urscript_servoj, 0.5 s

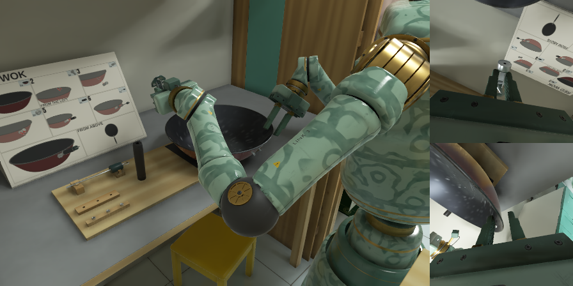R joints 20 4 -34 130 76 -119 -36, 363 37 99, 16 67 -72, -71 -42 -56, 28. L joints 38 53 -34 115 31 -30 -126, 613 229 223, 90 -42 -14, 39 90 -17, 14. Torso joints 287. Base. Camera 24 830 537, 49 -71 -50, -82 -57 1
servoj([0.3496, 0.0749, -0.5904, 2.2681, 1.3337, -2.0720, -0.6355]) # right
rq_move(191) # right
servoj([0.6598, 0.9306, -0.5852, 2.0048, 0.5444, -0.5312, -2.1907]) # left
rq_move(223) # left
set_torso([0.287])
set_base([0.000, 0.000, 0.0000])

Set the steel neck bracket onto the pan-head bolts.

servoj([0.3493, 0.0748, -0.5910, 2.2684, 1.3325, -2.0723, -0.6351]) # right
servoj([0.5395, 1.3507, -0.8724, 1.9794, 0.5489, 0.4917, -2.1395]) # left
rq_move(254) # left
set_base([0.000, 0.000, -0.0003])
